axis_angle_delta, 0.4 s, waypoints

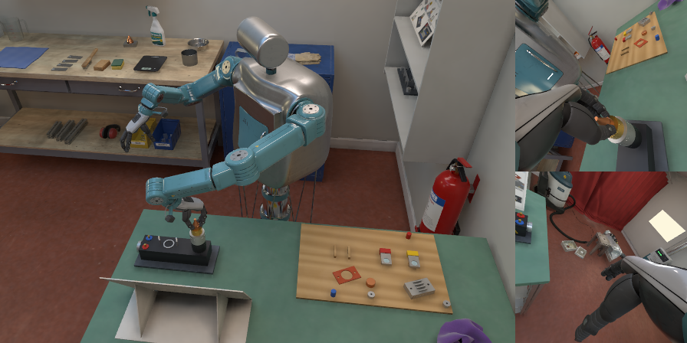R 472 -315 249, 0 0 -100, 100 0 0, 96, tips 15 -12 123, 21 106 124, 4 106 125. L 475 173 195, 0 0 -100, 100 -2 0, 14, tips 21 -31 124, 24 -61 125, 6 -60 125. Base. Camera 866 1157 1283, -43 -64 -64, -83 56 -1

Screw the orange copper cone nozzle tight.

right position: 0.0 0.0 0.0
left position: 0.0 0.1 0.1; rotation: -0.02 -0.02 -1.00 1.8; gripper: 0.0; thumb: -0.7 -2.4 -0.9; index: -0.2 1.3 -0.5; middle: -0.1 1.1 -0.5
base: 0.0 0.0 0.0
